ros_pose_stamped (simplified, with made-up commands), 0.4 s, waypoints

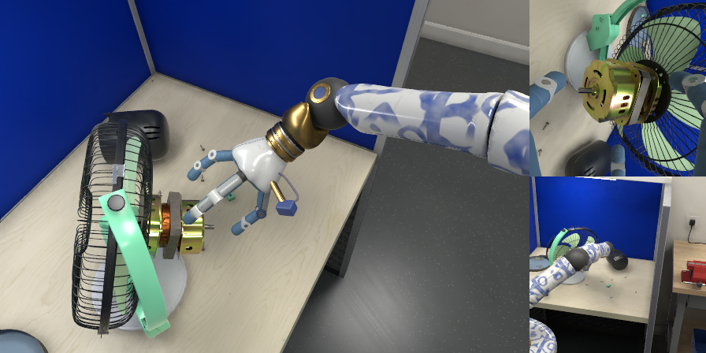R 191 631 211, -63 52 -57, -13 66 74, 118, tips 0 -67 146, 58 33 147, -58 34 147. Camera -73 364 775, 51 31 -80, 48 -88 -3
pose: {position: {x: 0.1910, y: 0.6310, z: 0.2110}, orientation: {x: 0.192, y: -0.866, z: -0.362, w: 0.286}}
gripper: {position: 0.1182}
thumb: {thumb_x: 0.0000, thumb_y: -0.0672, thumb_z: 0.1465}
index: {index_x: 0.0579, index_y: 0.0335, index_z: 0.1469}
middle: {middle_x: -0.0581, middle_y: 0.0338, middle_z: 0.1469}

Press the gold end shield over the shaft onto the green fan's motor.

pose: {position: {x: 0.1780, y: 0.6469, z: 0.2355}, orientation: {x: 0.288, y: -0.922, z: -0.219, w: 0.138}}
gripper: {position: 0.1189}
thumb: {thumb_x: 0.0000, thumb_y: -0.0675, thumb_z: 0.1471}
index: {index_x: 0.0583, index_y: 0.0336, index_z: 0.1468}
middle: {middle_x: -0.0587, middle_y: 0.0340, middle_z: 0.1467}
